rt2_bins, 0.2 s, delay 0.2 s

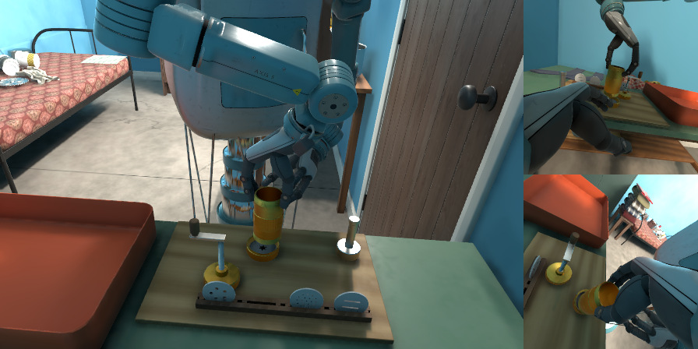R 400 -88 137, 8 6 -99, -81 -57 -10, 46, tips 15 16 124, 21 78 125, 4 78 125. L 267 -22 58, 0 -85 -53, -98 9 -15, 74, tips 15 -2 125, 21 -91 126, 4 -92 125. Base. Camera 881 -296 490, -80 32 -51, 35 93 3

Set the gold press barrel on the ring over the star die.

0 128 128 128 128 128 131 171 128 128 128 128 128 128 128 128 128 128 128 128 128 128 128 58 128 128 128 128 128 128 128 128 128 128 128 128
